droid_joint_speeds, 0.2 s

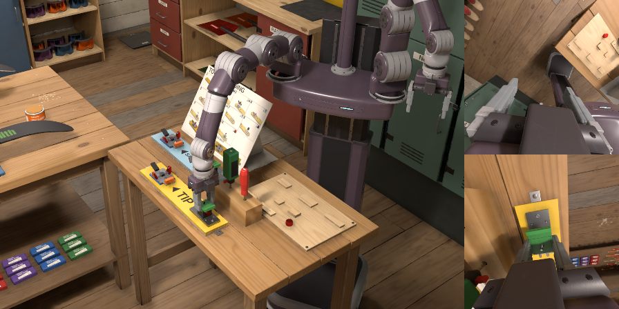R joints 14 75 4 75 0 27 -74, 516 -303 62, 0 0 -100, 87 -50 0, 42. L joints 38 -6 1 133 0 52 -37, 249 333 429, 0 0 -100, 0 -100 0, 94. Torso joints 899. Base. Camera 2002 431 1346, -77 -33 -55, -39 92 0

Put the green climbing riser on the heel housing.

[0.00, 0.02, 0.00, -0.02, 0.00, 0.01, 0.00, 0.66, -0.01, 0.01, 0.00, -0.01, 0.00, 0.00, 0.01, 0.00, 0.000, 0.000, 0.000, 0.00]
